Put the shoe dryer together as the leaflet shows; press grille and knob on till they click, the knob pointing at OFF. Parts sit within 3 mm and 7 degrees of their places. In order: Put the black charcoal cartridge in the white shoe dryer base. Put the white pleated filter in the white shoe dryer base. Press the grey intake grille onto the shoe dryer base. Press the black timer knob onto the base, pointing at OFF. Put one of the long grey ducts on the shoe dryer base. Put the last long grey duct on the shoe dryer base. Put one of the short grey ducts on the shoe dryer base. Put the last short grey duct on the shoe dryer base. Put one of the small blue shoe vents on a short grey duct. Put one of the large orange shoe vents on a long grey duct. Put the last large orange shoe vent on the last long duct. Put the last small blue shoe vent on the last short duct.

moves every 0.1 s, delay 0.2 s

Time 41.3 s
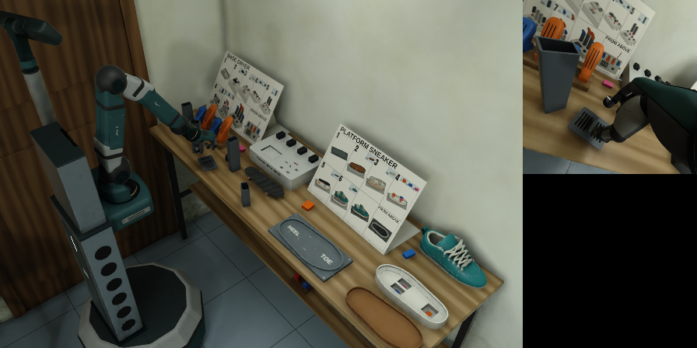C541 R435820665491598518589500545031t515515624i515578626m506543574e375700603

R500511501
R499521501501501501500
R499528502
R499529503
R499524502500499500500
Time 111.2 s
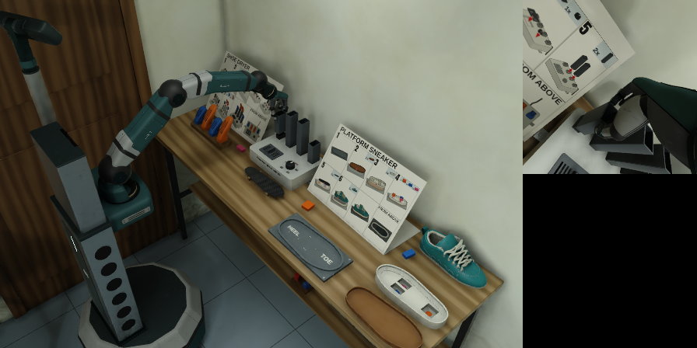C541 R513798694507599491574500567025t515519625i516573626m507545562e418729628

R500501501501501500500
R500502501
R500504501501502500500
R501506501
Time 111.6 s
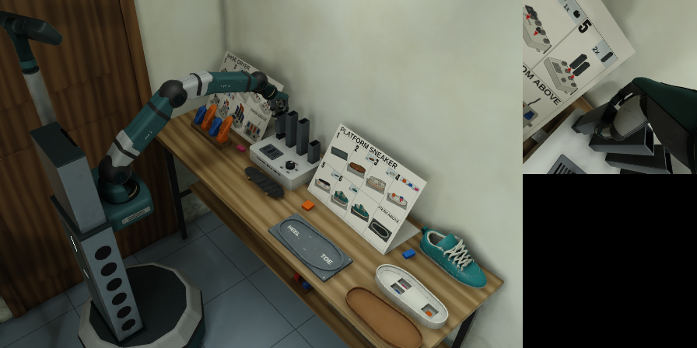C541 R513798694508599492575500567025t515519625i516573626m507545562e417729628

R501506501
R500507500500500500500
R499509500
R500510500
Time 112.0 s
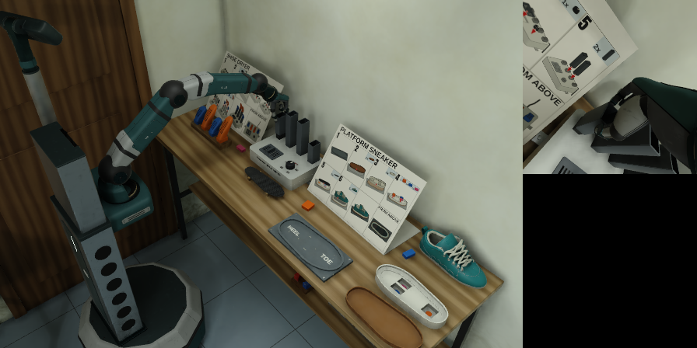C541 R513800694507599493575499566025t515519625i516573626m507545562e418730628

R500510500
R500510500
R500509500
R500506500
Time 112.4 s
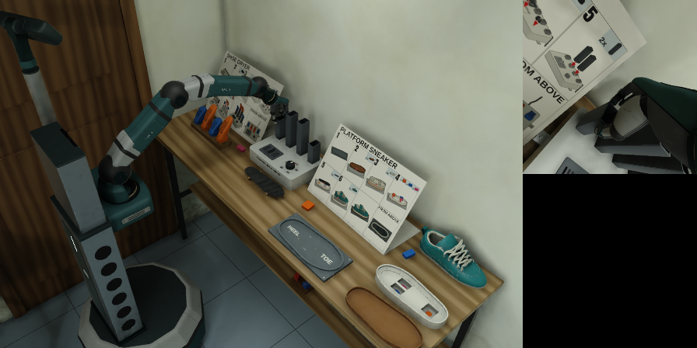C541 R513804694507599493575499566025t515519625i516572626m507545562e419731629

hold
hold
R500500500t502516497i501485497
Rt501505499i500495499
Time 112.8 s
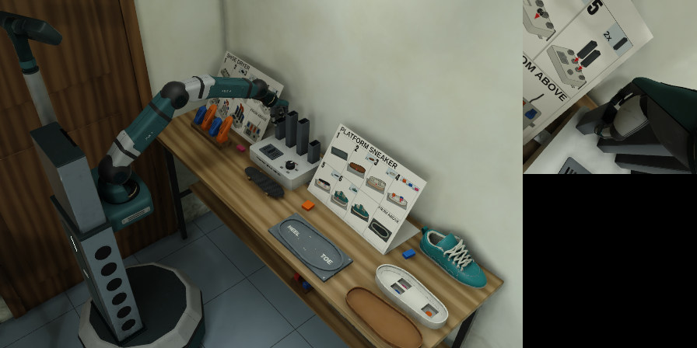C541 R513806694507599493575499566025t516519625i516573626m507545562e419731629

Rt500499500i500501500
R500498500t500497500i501503500
R500489500t500495500i501505500
R499478500t500491500i500510500m500499505
R491472499500500502500t500494500i499507500m500498507
R479473498499501504500t500497500m500499508
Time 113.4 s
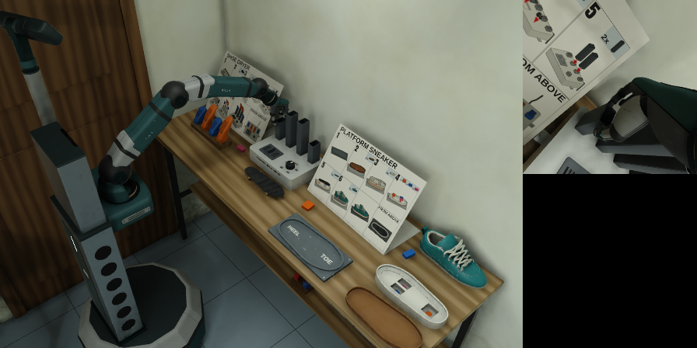C541 R513802694507599493575499566034t515513625i516580626m507545564e418730628

R460478497498501508500m500500506
R445484495497500510500t500501500m500500504
R436488494496500511500m500500503
R433491494495499511500
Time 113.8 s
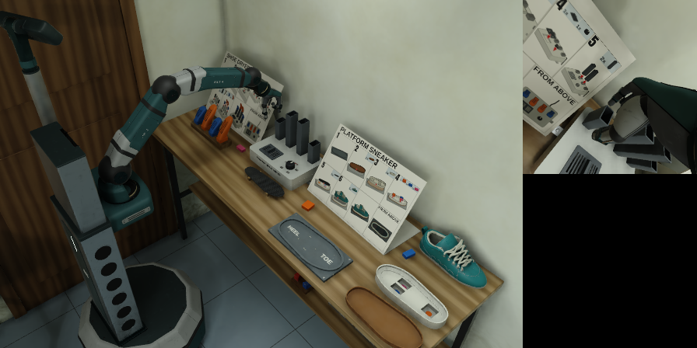C541 R498793693498600491576507565038t515510625i515583626m507543572e409720625

R432494494495499511500
R433496494495498510500
R434499495495497509500
R438502496495497508500
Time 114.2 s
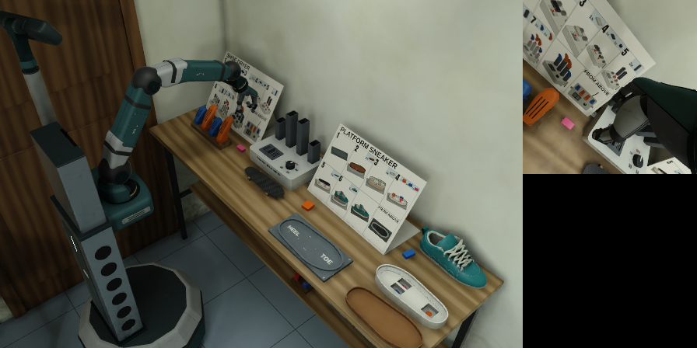C541 R470790689485598485572522565037t515511625i515583626m507543574e395710620

R452508497496498506500
R469512498498498504500
R484510500
hold
